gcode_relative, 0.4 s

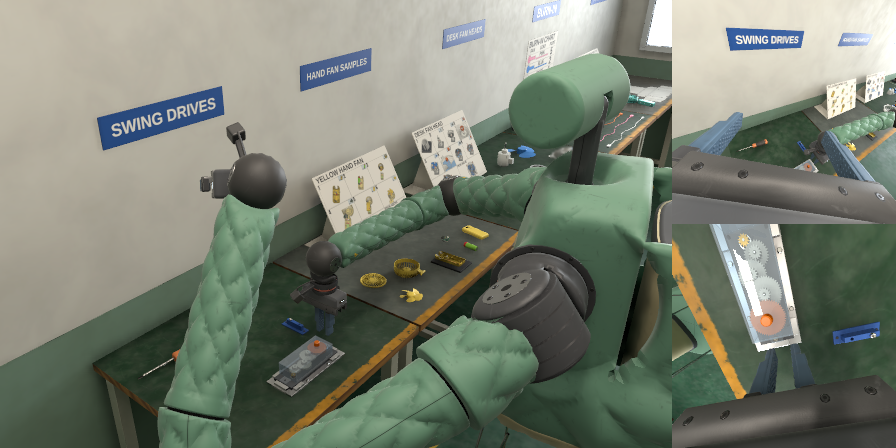R 615 -153 71, 0 0 -100, 98 -22 0, 20. L 628 156 591, 65 -66 -39, -74 -67 -10, 110. Base. Camera 14 1001 1022, 39 -80 -45, -90 -44 0

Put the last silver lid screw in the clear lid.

T1 G91 G1 X83.7 Y-30.8 Z9.4
T2 G91 G1 X0.3 Y-0.1 Z-0.2
